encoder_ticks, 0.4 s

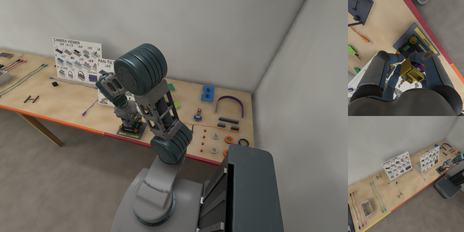R joints 97 -78 11 127 17 36 -31, 318 -348 107, 0 -25 -97, 100 2 0, 69, tips 0 -20 158, 23 0 159, 0 68 157, -23 0 160. Torso joints 582. Base. Head -74 50. Camera -39 89 750, 17 -62 -77, -96 -27 0
3151,1159,2171,3491,2241,2462,1699,69,0,-20,158,23,0,159,0,68,157,-23,0,160,582,0,0,2048,1201,2621

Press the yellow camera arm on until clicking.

3170,1274,2213,3397,2084,2567,1659,70,0,-20,158,10,0,154,0,68,157,-9,0,154,582,0,0,2048,1202,2621
